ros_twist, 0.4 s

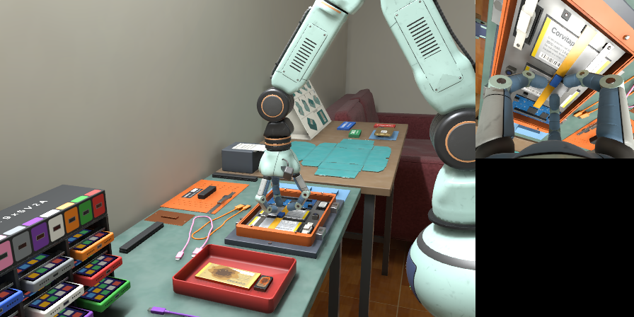R 331 29 42, -5 0 -100, 100 -1 -5, 29, tips 0 -21 131, 20 11 132, -20 11 132. Base. Camera 43 994 445, 37 -89 -26, -93 -37 -3

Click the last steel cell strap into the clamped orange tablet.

twist: {linear: {x: 0.005, y: -0.001, z: 0.021}, angular: {x: 0.00, y: 0.00, z: 0.00}}
gripper: {position: 0.031}
thumb: {thumb_x: 0.000, thumb_y: -0.003, thumb_z: 0.001}
index: {index_x: 0.000, index_y: 0.000, index_z: 0.000}
middle: {middle_x: -0.003, middle_y: 0.002, middle_z: 0.002}
cmd_vel: {linear: {x: 0.000, y: 0.000}, angular: {z: 0.000}}
